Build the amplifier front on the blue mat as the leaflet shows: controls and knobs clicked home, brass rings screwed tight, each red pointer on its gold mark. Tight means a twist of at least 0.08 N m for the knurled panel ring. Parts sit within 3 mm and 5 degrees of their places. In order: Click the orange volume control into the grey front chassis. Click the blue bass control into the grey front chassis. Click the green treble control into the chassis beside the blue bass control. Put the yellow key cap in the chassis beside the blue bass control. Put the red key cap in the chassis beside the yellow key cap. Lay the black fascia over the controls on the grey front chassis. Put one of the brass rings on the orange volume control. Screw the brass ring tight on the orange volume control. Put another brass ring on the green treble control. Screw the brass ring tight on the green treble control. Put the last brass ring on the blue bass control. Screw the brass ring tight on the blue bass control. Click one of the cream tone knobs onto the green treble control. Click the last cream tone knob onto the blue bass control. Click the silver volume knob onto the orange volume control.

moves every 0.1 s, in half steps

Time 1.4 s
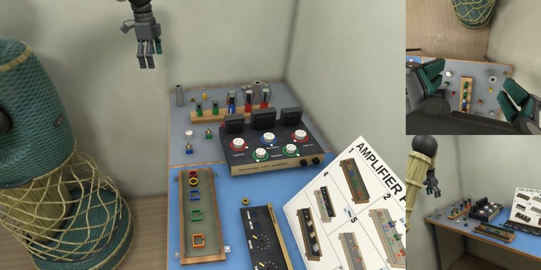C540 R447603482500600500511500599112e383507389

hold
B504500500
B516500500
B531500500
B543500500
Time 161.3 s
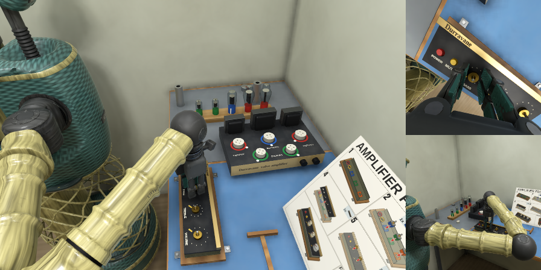C540 R485655375498600505543505410030e414618278

R500498503493500496500
R500500503491500497500
R500500503494500497500
hold
hold
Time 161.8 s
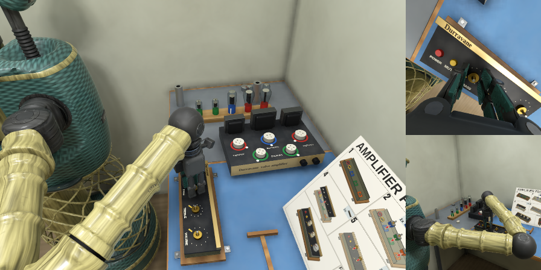C540 R485655375500600500543500410030e416618278

R499498501500500500470
hold
hold
R499500501
hold
hold
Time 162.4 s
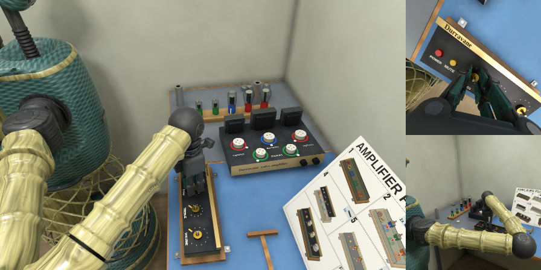C540 R485655375500600500543500410018e416618278

R499500501499542501500
R499500501499586501500
R499500501500602500500e500504500
R499500501500602500500
R499500501500600500500
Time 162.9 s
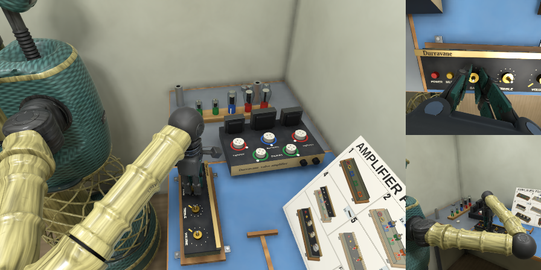C540 R485655375500600500474500403018e416618278

R499500501500600500500
R499500501500600500500
R499500501500600500500e501504499
R499500501500602500500
R499500501500602500500
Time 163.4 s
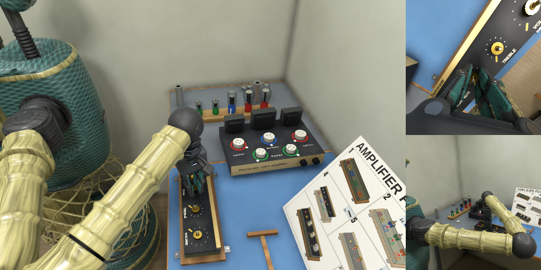C540 R485655375501600500406501466018e416618278

R499500501500602500500
R499500501500600500500e503502500
R499500501500600500500
R499500501500602500500
R499500501500600500500
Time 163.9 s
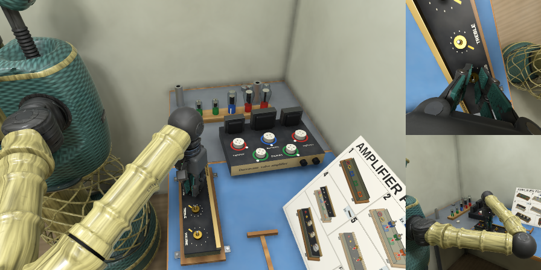C540 R485655375501600500414501551018e416617278

R499502501500600500500e503506500
R499502501500600500500
R499502501500600500500
R499502501500600500500
R499502501500600500500
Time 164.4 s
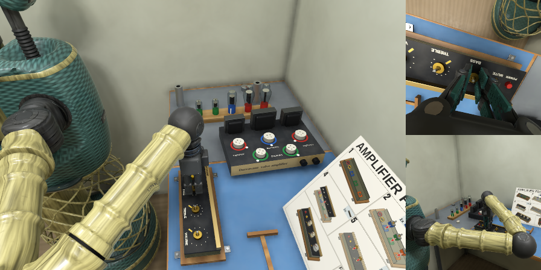C540 R485655375501600500502500600018e416617278

R499502501500602500500
R499502501500602500500e501506499
R499502501500600500500
R499502501500600500500
R499502501500600500500
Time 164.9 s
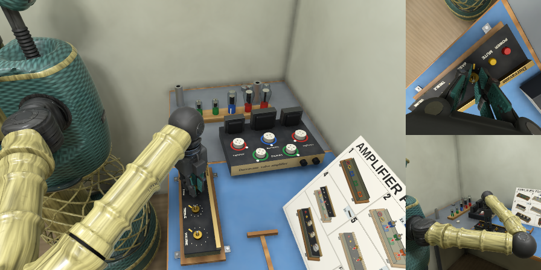C540 R485655375500600500584500555018e416617278

R499502501500600500500
R499502501500574500500
R499502501500532500500
hold
hold
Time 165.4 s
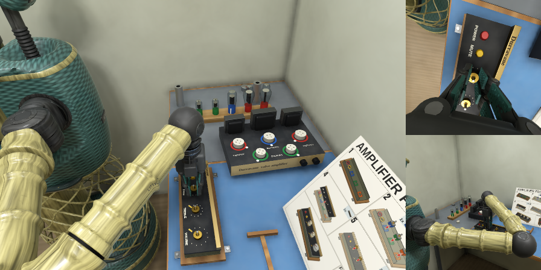C540 R485655375500600500600500505018e416616278

R499502501500500500510
R499502501500500500509
hold
hold
R500498500500488500500e503508500
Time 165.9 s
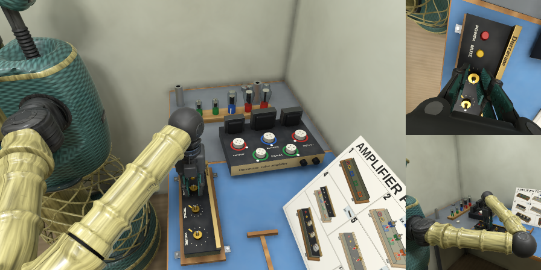C540 R485655375500600500600500505027e415616278

R500498500499452501500
R499500501499416501500
R500498503500400500500
R499498501501398501500
R500500500501398501500e500504500
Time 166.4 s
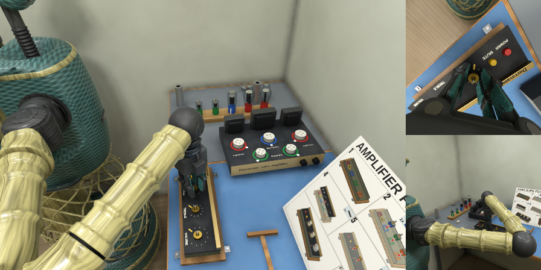C540 R485655375500600500571500571027e416616278

R501500501500398500500
R500500500500400500500
R499498501500398500500e500506497
R499498501500398500500
R501500501500400500500
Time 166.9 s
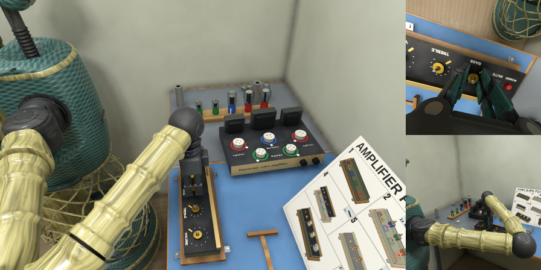C540 R485655375500600500481500598027e416618278

R501500501500400500500
R499500501500398500500
R499500501500398500500e499502499
R499500501500398500500
R499500501500400500500
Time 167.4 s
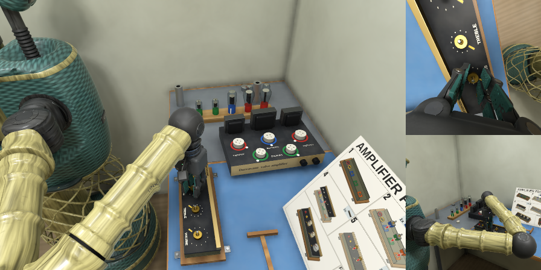C540 R485655375500600500408500539027e416617278

R499498501500400500500
R500498500500398500500e501506499
R501498501500398500500
R500500503501398501500
R499500501500398500500
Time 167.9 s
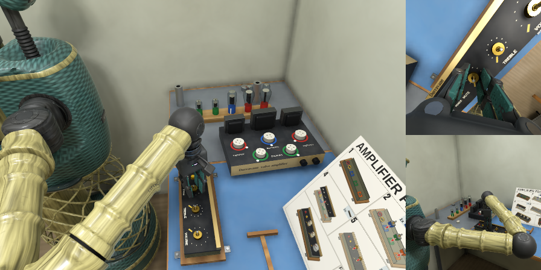C540 R485655375500600500416500446027e416617278

R500500500500398500500
R500498500500398500500e501506499
R499498501500398500500
R499500501500398500500
R500500503500400500500e501502499
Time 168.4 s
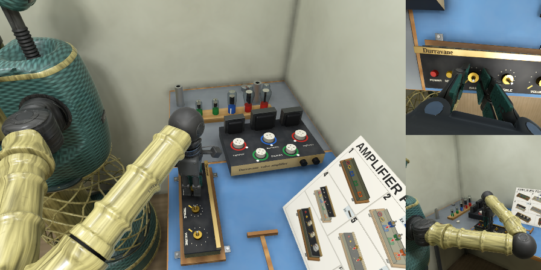C540 R485655375500600500497500400027e416618278

R501500501500400500500
R500500500501428501500
R500498500500468500473
R499498501500492500500
hold
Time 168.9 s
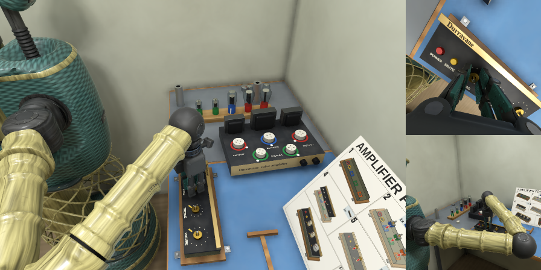C540 R485655375500600500548500412019e416618278

R499500501500500500500
R499500501500502500500
R499500501500532500500
R499500501500572500500e499504499
R499500501500596500500
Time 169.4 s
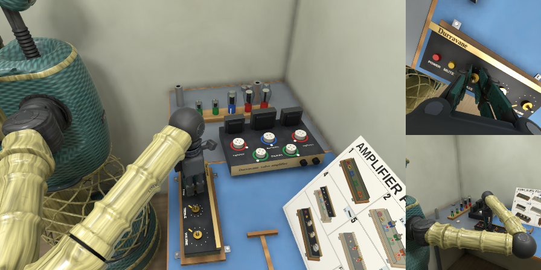C540 R485655375500600500524500403018e416618278

R499500501500602500500
R499500501500602500500
R499500501500602500500e501504499
R499500501500602500500
R499500501499602501500
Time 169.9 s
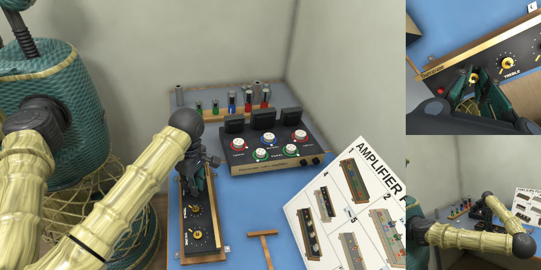C540 R485655375500600501440501420018e415618278

R499500501499602501500
R499500501500602500500
R499500501500602500500e503504500
R499500501499602501500
R499500501499602501500
